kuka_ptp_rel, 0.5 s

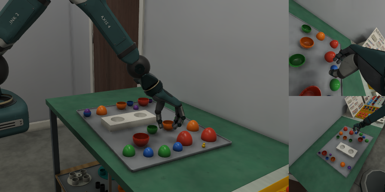R joints 34 31 113 0 0, 536 -297 84, 0 1 -100, 83 -56 0, 32, tips 15 23 125, 24 70 126, 6 70 125. Torso joints 599. Base. Camera -111 -878 440, 65 71 -28, 75 -67 3

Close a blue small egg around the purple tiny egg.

PTP_REL {A1 2.40, A2 4.48, A3 -5.68, A4 1.53, A5 0.17}
GRIP(31.6)
